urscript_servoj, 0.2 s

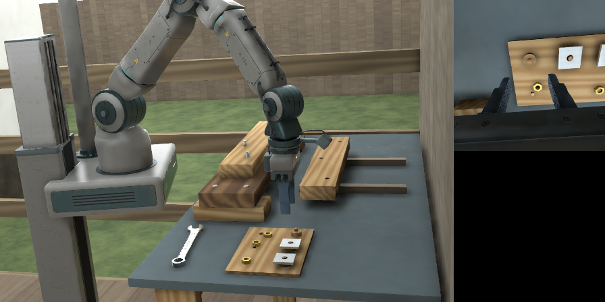R joints 25 38 -17 102 15 43 -36, 472 -312 83, -1 1 -100, -23 -97 -1, 54. Torso joints 495. Base. Camera 403 -1550 553, -4 96 -27, 100 2 -8
servoj([0.4301, 0.6707, -0.2937, 1.7725, 0.2702, 0.7481, -0.6292])
rq_move(130)
set_torso([0.495])
set_base([0.000, 0.000, 0.0000])

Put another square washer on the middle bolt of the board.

servoj([0.5207, 0.7466, -0.2846, 1.6586, 0.2730, 0.7807, -0.6937])
set_base([0.000, 0.000, 0.0004])
